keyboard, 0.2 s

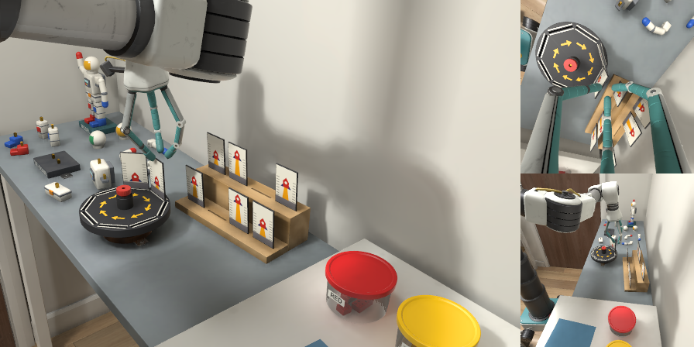R -185 433 939, 9 99 11, 75 -14 65, 21, tips 0 -18 199, 14 9 199, -13 8 199. Base. Camera 583, 2 45 89, 100 -4 0

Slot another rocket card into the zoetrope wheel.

> d35 r12 w25 i4 q1 l2 z5 thumb 0 1 0
